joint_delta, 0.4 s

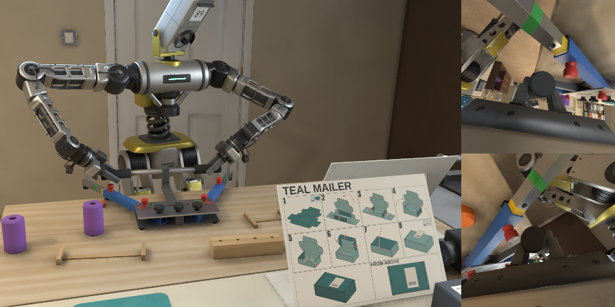R joints 35 98 -80 114 144 -52 87, 228 -299 80, -5 78 -63, -91 22 35, 32. L joints 54 48 -82 114 99 -48 124, 315 27 80, -19 -72 -67, 97 -25 0, 33. Torso joints 419. Base. Camera 1837 -873 670, -80 53 -28, 54 84 4

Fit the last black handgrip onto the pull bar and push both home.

R499492503512495518515497 L503493497505490501513497 B500500500
